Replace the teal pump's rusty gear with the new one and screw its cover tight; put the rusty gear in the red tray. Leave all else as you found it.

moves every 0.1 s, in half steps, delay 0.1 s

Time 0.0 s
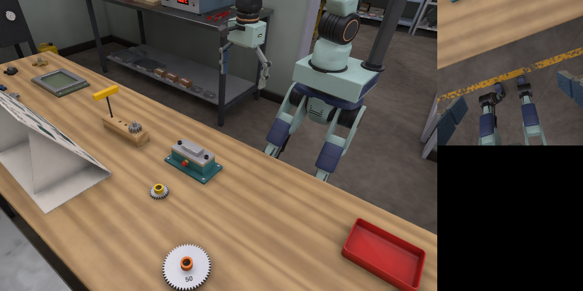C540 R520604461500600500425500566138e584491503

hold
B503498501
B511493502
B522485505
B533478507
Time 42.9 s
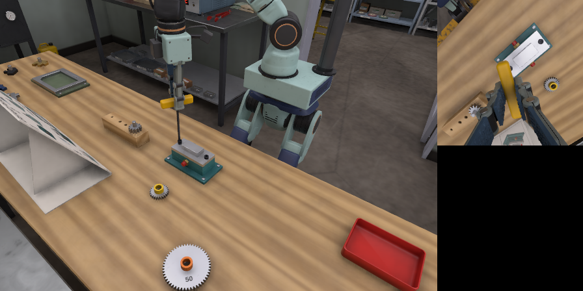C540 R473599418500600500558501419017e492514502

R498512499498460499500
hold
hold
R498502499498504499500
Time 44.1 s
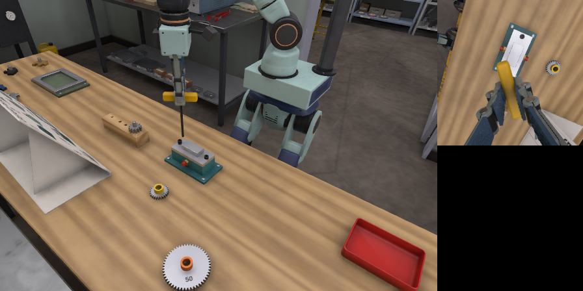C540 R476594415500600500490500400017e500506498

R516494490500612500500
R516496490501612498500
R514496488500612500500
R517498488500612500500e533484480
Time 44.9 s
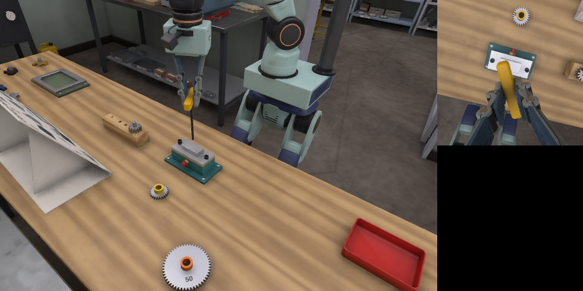C540 R484592410500600499405500532017e518496487

R517500488501614498500
R514500488500612500500
R516500490500612500500e519496489
R517502491500612500500e516498490
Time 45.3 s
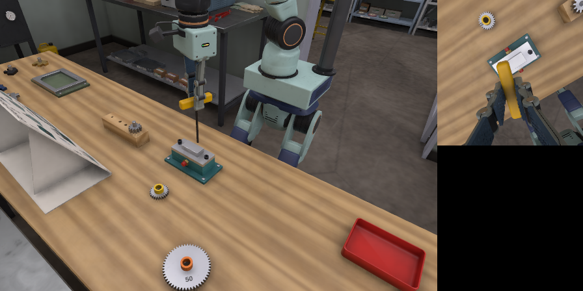C540 R488592408500600500462500592017e523495483

R516504490500614500500e517496488
R517502488498614499500
R516504490498610499500
R516506490500610500500
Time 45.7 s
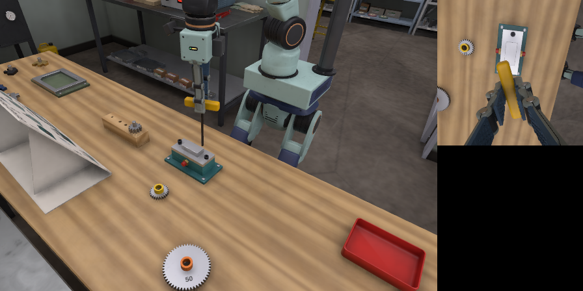C540 R491593405500600499545500589017e527494480

R516508490500606500500
R512512491500584500500
R509514495500558500500
R504510498500530500500
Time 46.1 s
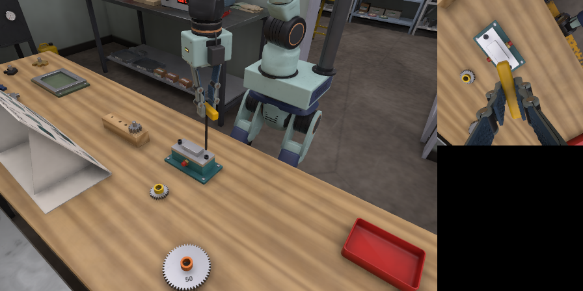C540 R494595403500600500588500548017e529494478

hold
hold
hold
hold
R498512499
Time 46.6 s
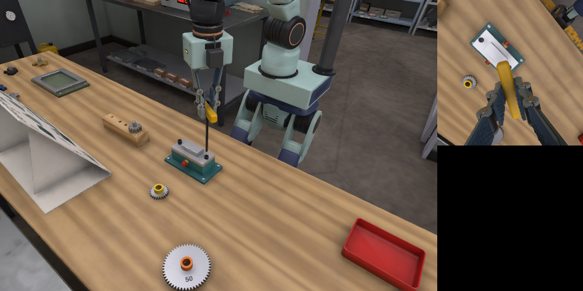C540 R494596403500600500591500541017e530494477

R500524497
R500526497500502500500
R500520500500496500500
R500510500500472500500e486504502
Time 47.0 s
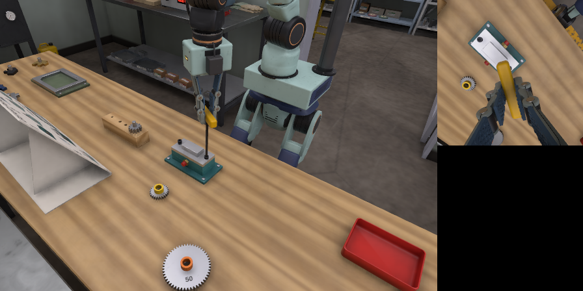C540 R494600403500600500591500541017e529495476

R498504499500446500500
R497502498500418500500
R498502499500396500500
R500502497500384500500
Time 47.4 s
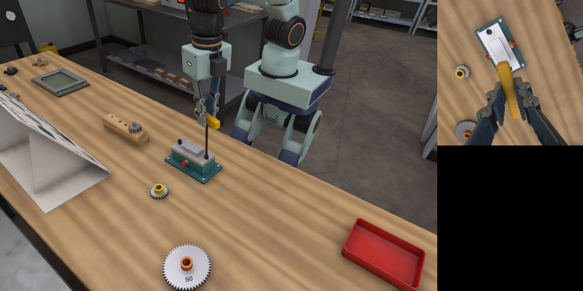C540 R493601403500600500562500579017e525496477

R501502496500382500500e474508510
R501502496498382499500
R500502497498382499500
R501502498498384499500
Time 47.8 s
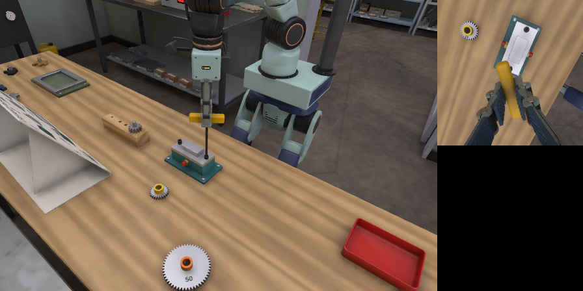C540 R493601402499600500489500599017e521497478

R501502498500384500500e470510512
R501502498500384500500
R501502498500382497500
R501502498500384497500
